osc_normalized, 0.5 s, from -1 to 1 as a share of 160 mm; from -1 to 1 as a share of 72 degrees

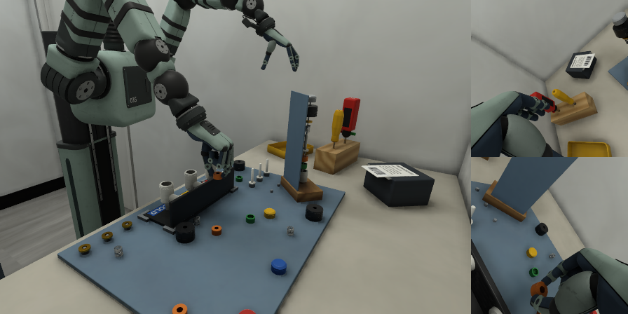R 507 -288 110, 0 1 -100, 100 -5 0, 7, tips 12 25 104, 13 52 105, 6 38 55, -8 35 49. L 571 114 318, 0 0 -100, -100 0 0, 81, tips 13 10 103, 18 -89 104, 3 -89 105, -11 -90 102. Base. Camera 691 -817 352, -25 91 -34, 96 27 2

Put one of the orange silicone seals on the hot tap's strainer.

[-0.292, 0.534, 0.091, -0.004, -0.002, 0.022, 1.00, 0.000, 0.000, 0.000, 0.000, 0.000, 0.000, 0.000, 0.000, 0.000, 0.000, 0.006, -0.006, 0.000, 0.002, 0.000, 0.000, 0.000, 0.000, -1.00, 0.000, 0.000, 0.000, 0.000, 0.000, 0.000, 0.000, 0.000, 0.000, 0.000, 0.000, 0.000, 0.000, 0.000, 0.000]
